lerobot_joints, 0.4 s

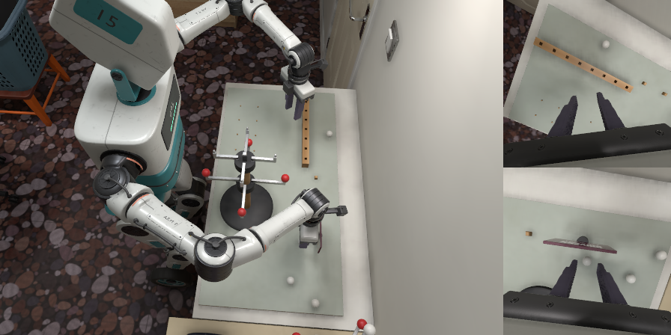R joints 95 35 -109 79 -83 76 -137, 546 -226 72, 0 0 -100, -2 -100 0, 44. L joints 104 39 -104 92 -79 85 -95, 501 205 159, 0 0 -100, 56 -83 0, 44. Torso joints 380. Base. Camera 414 -648 1235, -4 50 -87, 100 6 0
{"right_j1.pos": 95.3, "right_j2.pos": 35.3, "right_j3.pos": -108.6, "right_j4.pos": 78.5, "right_j5.pos": -82.5, "right_j6.pos": 75.5, "right_j7.pos": -137.5, "right_grip.pos": 34, "left_j1.pos": 104.3, "left_j2.pos": 39.5, "left_j3.pos": -104.3, "left_j4.pos": 91.6, "left_j5.pos": -78.9, "left_j6.pos": 84.7, "left_j7.pos": -95.5, "left_grip.pos": 34, "t1.pos": 380.0, "forward.pos": 0.0, "left.pos": 0.0, "turn_left.pos": 0.0}

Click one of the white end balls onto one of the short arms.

{"right_j1.pos": 94.9, "right_j2.pos": 35.2, "right_j3.pos": -108.7, "right_j4.pos": 78.3, "right_j5.pos": -82.7, "right_j6.pos": 75.2, "right_j7.pos": -137.5, "right_grip.pos": 34, "left_j1.pos": 104.2, "left_j2.pos": 39.6, "left_j3.pos": -104.4, "left_j4.pos": 91.7, "left_j5.pos": -79.1, "left_j6.pos": 84.5, "left_j7.pos": -95.2, "left_grip.pos": 34, "t1.pos": 379.9, "forward.pos": 0.0, "left.pos": 0.0, "turn_left.pos": 0.0}
